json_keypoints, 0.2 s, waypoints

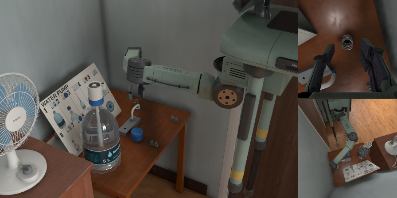R 796 -197 83, 0 0 -100, -38 -92 0, 54. Base. Camera -137 1087 1124, 46 -69 -56, -84 -55 -1
{"arm": {"points": [795.5, -197.2, 202.7, 810.2, -163.1, 82.7, 781.8, -231.6, 82.6]}, "base": [0.0, 0.0, 0.000]}

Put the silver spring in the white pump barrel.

{"arm": {"points": [795.1, -196.3, 181.7, 809.6, -162.3, 61.7, 781.3, -230.8, 61.7]}, "base": [-0.2, 0.0, 0.000]}
